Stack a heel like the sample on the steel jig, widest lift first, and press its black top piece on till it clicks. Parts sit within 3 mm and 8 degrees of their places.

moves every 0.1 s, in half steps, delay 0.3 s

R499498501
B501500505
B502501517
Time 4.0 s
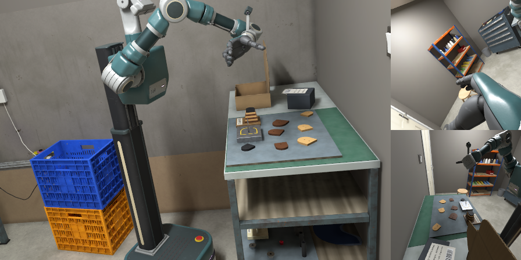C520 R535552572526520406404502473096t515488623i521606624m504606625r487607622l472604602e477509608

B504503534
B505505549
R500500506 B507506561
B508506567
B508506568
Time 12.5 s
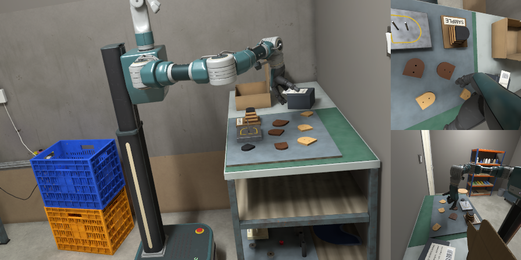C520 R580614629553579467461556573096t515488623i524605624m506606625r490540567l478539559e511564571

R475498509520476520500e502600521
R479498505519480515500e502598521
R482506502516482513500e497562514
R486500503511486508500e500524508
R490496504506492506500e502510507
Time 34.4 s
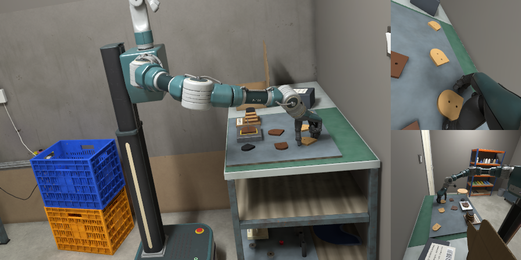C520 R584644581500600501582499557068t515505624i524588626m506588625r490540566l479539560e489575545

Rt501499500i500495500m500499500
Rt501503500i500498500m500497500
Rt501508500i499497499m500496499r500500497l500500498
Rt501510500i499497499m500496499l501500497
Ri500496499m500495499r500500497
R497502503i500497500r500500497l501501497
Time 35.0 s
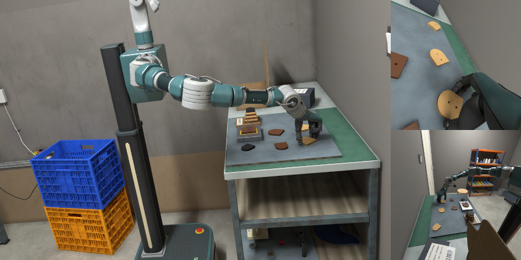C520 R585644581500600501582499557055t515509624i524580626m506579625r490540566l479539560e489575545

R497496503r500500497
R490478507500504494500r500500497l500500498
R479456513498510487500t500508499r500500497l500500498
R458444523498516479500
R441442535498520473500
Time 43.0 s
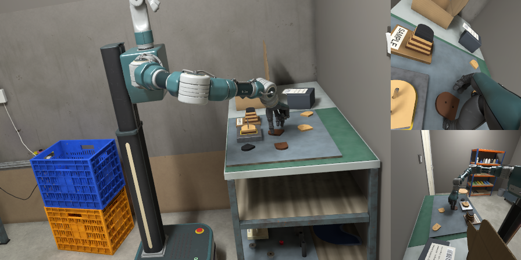C520 R562641613501600501555499584064t515507624i524587626m506587625r490540566l479539559e487570544

R500506503
R500512503
R500512503
R497510503500502500500
R497506503
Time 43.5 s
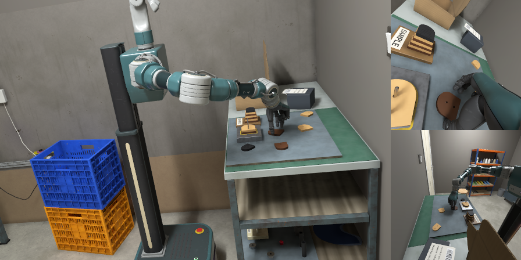C520 R562641613499600501554500584064t515507624i524587626m506587625r490540566l479539559e488570544

R499502501500500500500
R499498501
hold
hold
hold
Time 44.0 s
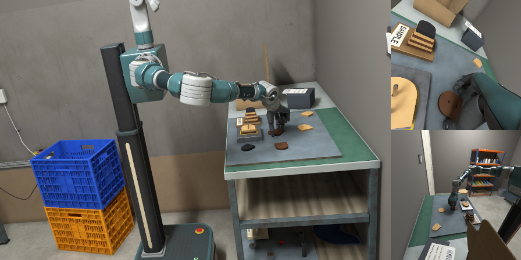C520 R562644613499600501554499584064t515507624i524587626m506587625r490540566l479539559e488572544

R497500503
R497502503
R499506501
R499506501
Rt500507500i500495500m500495500
Rt500512500i500489500m500489500
Rt500502500i500501500m500499500
Rt500507500i500499500m500497500r500500499
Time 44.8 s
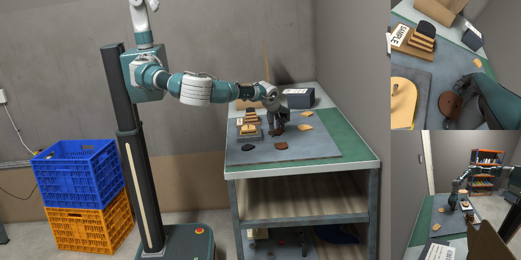C520 R562644613499600501554499584064t515507624i524587626m507586625r490540566l479539559e488572544

Rt501511499i500498499m500497499r500500497l501500497
hold
Rr500500497
Rt500510500i500497500m500497500r500500497l501501497
hold
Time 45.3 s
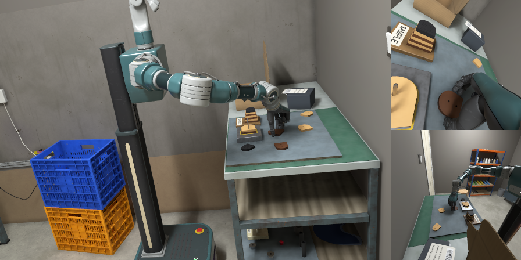C520 R562644613499600501554500584055t515511624i524581625m507581625r490540565l479539559e488572545

Rr500500497
R497502503t500510499m500497500r500501497l500500498
R496490504501504496500
R490474504501510490500l500501498
R482462502503518483500t501508499i499496500m499496499r500501499l500501499
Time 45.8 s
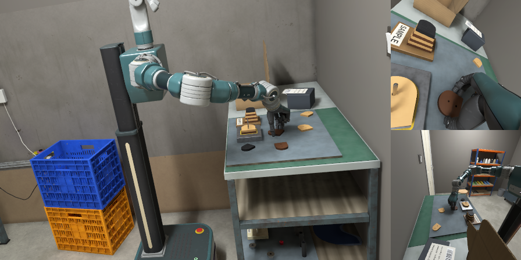C520 R562644613499600501554500584050t515513624i524579625m507579625r490540560l479540554e488572545

R469456500503528477500
R460456503505534474500
R455456506508538474500
R451456505511544477500e432546470
R446452504512552479500e439556480
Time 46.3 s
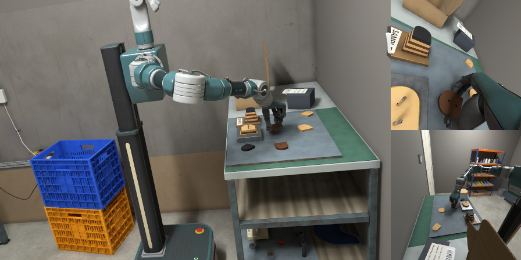C520 R559637613510599501565493576049t515515624i523579625m506579625r490541558l479541552e481568540

R442450499514562491500e463532489
R438450501517566508500e493506499
R441470504514564525500e524496507
R446490504510558538500
R466508503506544537500t499508499r499501500l500501500
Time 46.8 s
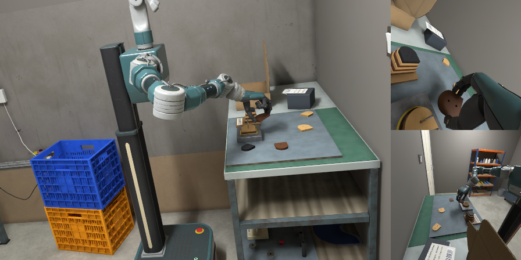C520 R546624613529596501588473538049t515515624i523579625m506579625r490541558l479541552e466575533

R486516503502530530500
R496512501499516518500
R497504503
hold
R497500503499500501500
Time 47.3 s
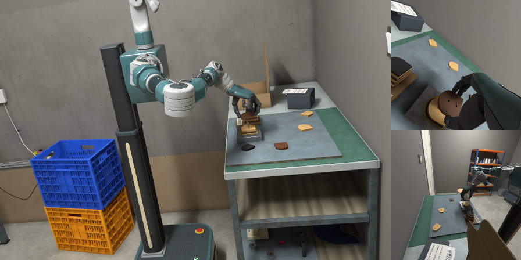C520 R534622613503600502600497492049t515515624i523579625m506579625r490542558l478541552e476575537

hold
hold
R500502503
R501508501
R501510501501500499500
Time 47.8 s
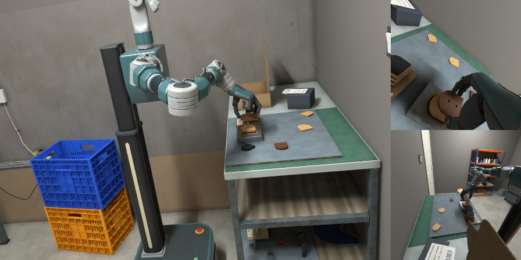C520 R533623613499600501599501489049t514515624i523579625m506579625r490542558l478542552e477575538

R499510501
R497510503
R497510503
R499510501
R499510501
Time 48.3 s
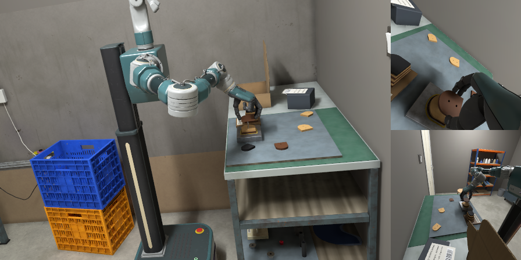C520 R534625613500600502599501489049t514515624i523579625m506579625r490542558l478542552e477576538

R499510501
R499510501
R499512501
R499512501
R500510503
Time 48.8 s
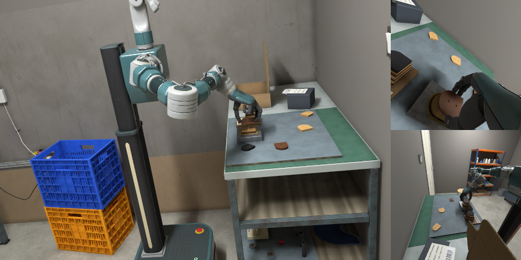C520 R534628613500600502599501489049t514515624i523579625m506579625r490542558l478542552e476578538

R500510503
R497510503
R497510503
R499510501
R499510501
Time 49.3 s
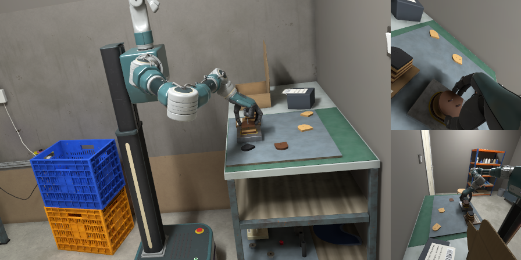C520 R534631613500600502599501489049t514514624i523579625m506579625r490542558l478542552e476579538

R499508501
Rt501508500i500497500
hold
hold
Rt501505500i500498500m500498500
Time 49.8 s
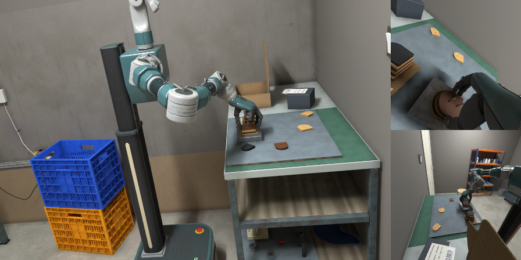C520 R534634613500600502599501489049t514514624i523579625m506579625r490542558l478542552e476581538

Rt500501500i500499500m500499500
Rt500499500i500501500m500501500
Rt500499500i500502500m500502500
Rt500498500i500503500m500503500
R497500503t500498500i500503500m500503500
Rt500496500i500504500m500504500
Rr500500502l500499502
Rr500498503
Rr501497504l501498503
R499490501r501498504l500499502
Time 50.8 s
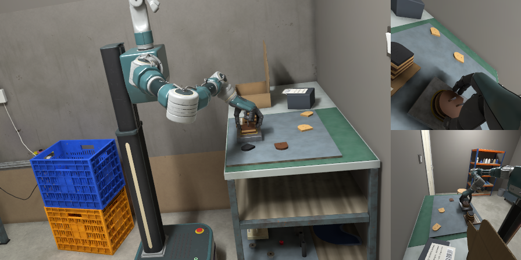C520 R534634613500600502599501489059t514510625i523583626m506583625r490542558l478542552e476581538

R499470501r500499503
R504446504499500499500r500500502l500500502e504474496
R518424504498498493500r500500502e508466500
R544426504500494486500e506468497
R575456503500490475500l500500502
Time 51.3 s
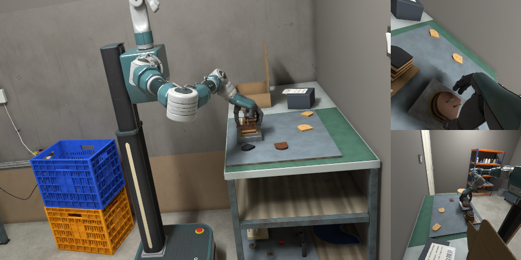C520 R534630613500600502599500489061t515508625i523584626m506584625r490539563l478540556e476580538

R596490504498488467500r500501501
R603514503498486465500
R603530503497486469500r500501501l501500501
R600540503495486479500e526526522
R600546506496486493500e539516529
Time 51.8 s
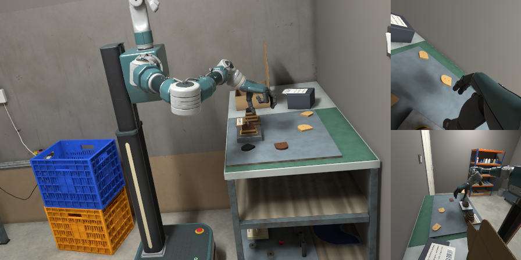C520 R553619614520598502598480497061t515508625i523584626m506585625r490540565l478540558e479576539

R599550504496484510500e551504539
R592556503495486526500e560494547
R576556502496488533500e564488554
R557550502498488534500
R533536501499492527500
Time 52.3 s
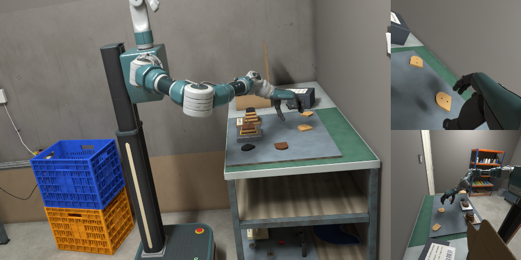C520 R581631614524597502596476512061t515508625i523585626m506585625r491540566l479540559e489581546

R513522501499496518500
R501512501
hold
R497500503
hold
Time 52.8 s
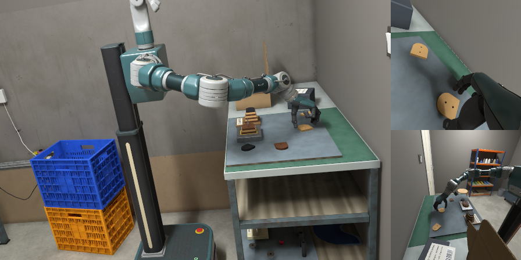C520 R591641614500600501598500519061t515508625i523585626m506585625r491540566l479540559e501578558

R497502503
R497508503
R499512504
R500510503
R499508501
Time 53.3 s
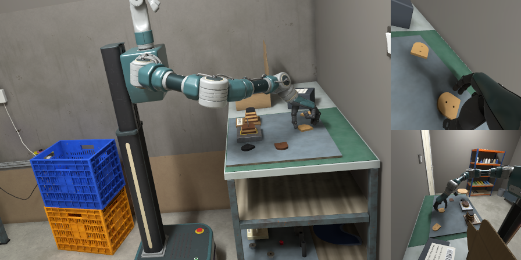C520 R591642614500600501598500519061t515508625i523585626m506585625r491540566l479540559e502579558

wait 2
Rt501500500
hold
Rt501501500
R499502501
hold
R497504503t500501499
Rt500504500i500496500m500496500
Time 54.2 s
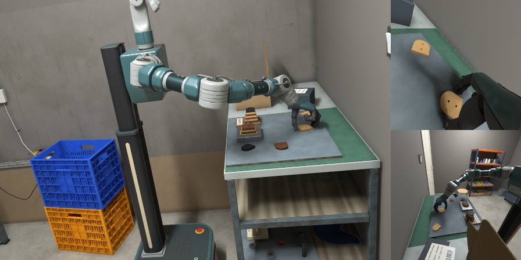C520 R591644614500600501598500519061t515508625i523585626m506585625r491540566l479540559e502580559

Rt500509500i500490500m500490500
R497502503t500503500i501500500m500499500
Rt500509500i500499500m500499500r500500499l500500499
R499504501t501512499i500497499m500498499r500500497l500500497
hold
Rr500500497
Rt500510499i500497500m500497500r499500497l501501498
